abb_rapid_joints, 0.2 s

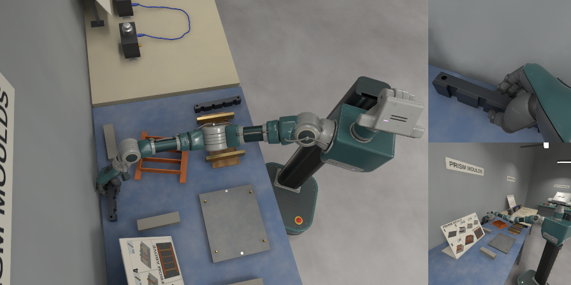R joints 29 64 24 35 50 -57 9, 443 -804 24, 37 18 -91, 46 -89 0, 19, tips 15 29 124, 21 62 125, 4 63 125, -13 63 122, -28 63 109. Torso joints 644. Base. Camera 688 -409 1294, -42 -5 -91, -30 95 8
MoveAbsJ [28.9,63.7,23.7,35.5,50.4,-57.0,9.5], vmax, fine, tool0;
g_MoveTo 18.9;
Set_thumb [15.3,28.6,124.0];
Set_index [20.6,62.2,125.1];
Set_middle [3.9,62.8,125.0];
Set_ring [-12.8,62.8,122.0];
Set_little [-27.7,62.7,109.3];
Set_torso [643.6];
Set_base [0.0,0.0,0.0];

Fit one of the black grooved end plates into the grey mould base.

MoveAbsJ [27.9,63.5,24.0,36.7,50.2,-57.2,10.7], vmax, fine, tool0;
g_MoveTo 3.2;
Set_thumb [19.3,61.8,110.5];
Set_index [20.1,45.4,119.0];
Set_middle [4.4,53.8,121.4];
Set_ring [-12.2,57.1,120.1];
Set_little [-27.9,60.9,109.1];
Set_base [0.0,0.1,0.0];
